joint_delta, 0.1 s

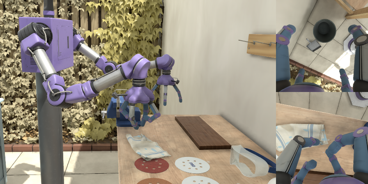R joints 32 25 87 92 -158 1, 619 -443 943, 4 -1 -100, 40 91 0, 33, tips 0 -23 177, 34 0 133, 0 30 179, -34 0 132. L joints 49 0 55 47 -131 137, 737 259 892, 0 0 -100, 0 -100 0, 195, tips 0 110 179, 110 0 179, 0 -110 179, -110 0 179. Camera 717 -1598 1354, -9 97 -22, 99 10 3

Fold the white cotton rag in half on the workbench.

R502498492495502498501t500500500i500500500m500500500r500500500
